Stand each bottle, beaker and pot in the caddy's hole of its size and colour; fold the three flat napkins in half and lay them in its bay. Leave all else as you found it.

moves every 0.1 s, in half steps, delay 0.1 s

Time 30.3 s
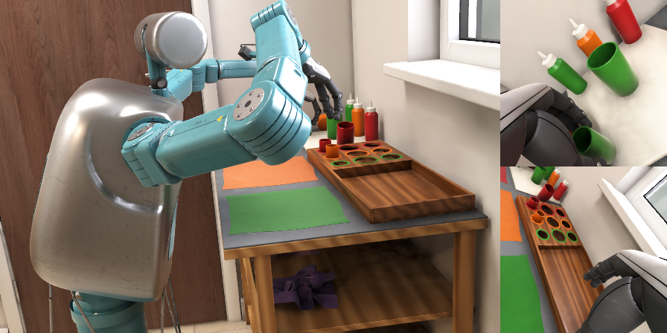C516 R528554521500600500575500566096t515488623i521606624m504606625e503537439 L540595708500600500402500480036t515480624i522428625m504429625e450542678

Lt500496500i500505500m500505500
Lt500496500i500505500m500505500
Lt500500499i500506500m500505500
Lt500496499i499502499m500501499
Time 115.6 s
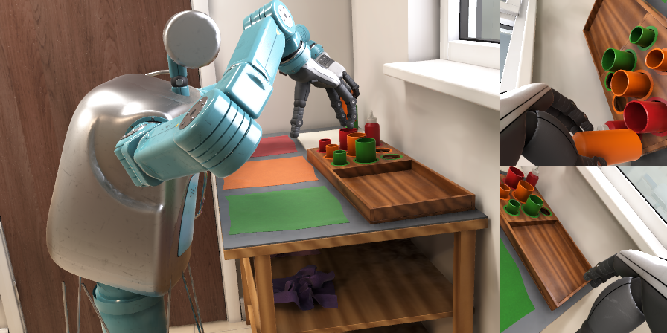C516 R529554504500600500589500546096t515488623i521606624m504606625e486537430 L564564633545585528448500586034t515481624i521433625m504431625e486559680

L516500432
L522498434
L529500437
L535502445
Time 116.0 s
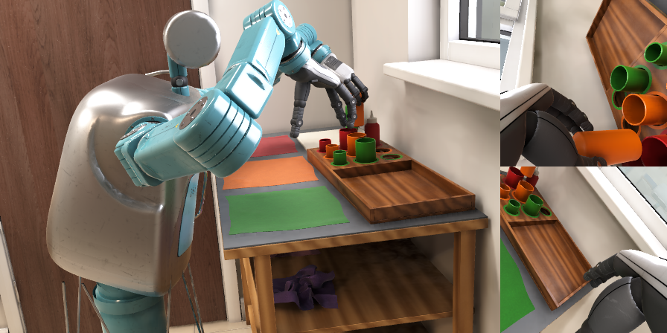C516 R529554504500600500589500546096t515488623i521606624m504606625e486537430 L568564619545585528448500586034t515481624i521433625m504431625e498560673

L547504462t502479496
L554508477
L549520490
L536536495
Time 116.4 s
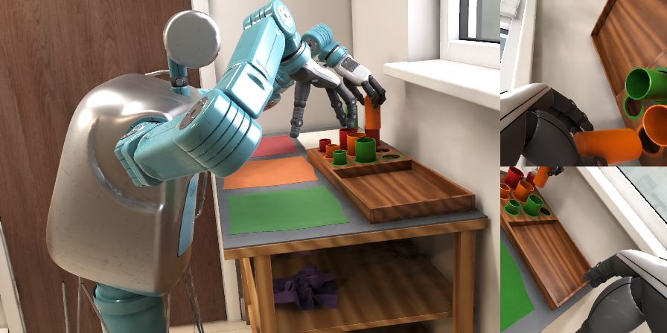C516 R529554503500600500589500546096t515488623i521606624m504606625e486537430 L579566613545585527448499586034t516480625i521433625m504431625e506561666

L520550498e494518503
L506558499e485520511
L500548502
L498530500
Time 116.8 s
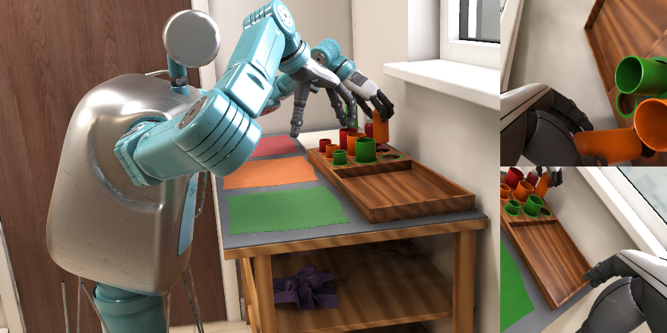C516 R529554504500600500589500546096t515488623i521606624m504606625e486537429 L581577613545585527448500586034t516480625i521433625m504431625e504565667

L498512500
hold
L500500500
hold
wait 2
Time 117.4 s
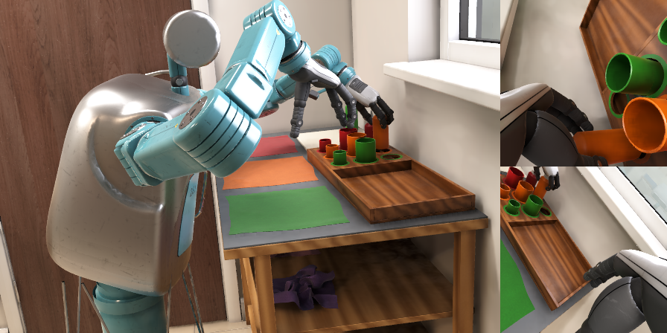C516 R529554503500600500589500546096t515488623i521606624m504606625e486537429 L581579613545585527449500586034t516480625i521433625m504431625e503566668

L500500498
L502502498
L502504498502498502500
L502504498
L500502498
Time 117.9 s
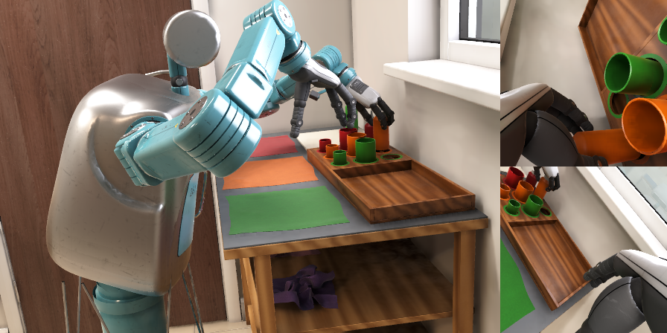C516 R529554503500600500589500546096t515488623i521606624m504606625e486537429 L581580613544585529448499585034t516480625i521433625m504431625e504566667

L500502500t500480495m500510496
L500502500
L500506500
L500508500
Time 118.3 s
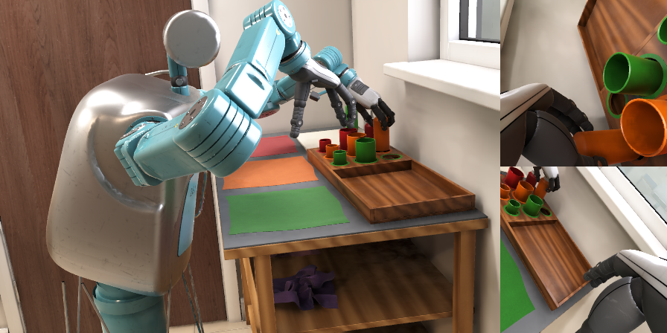C516 R529554503500600500589500546096t515488623i521606624m504606625e486537430 L581581613544585529448498585034t516481625i521433625m504431625e504567667

L500510500
L500510500
L498510500
L498510500
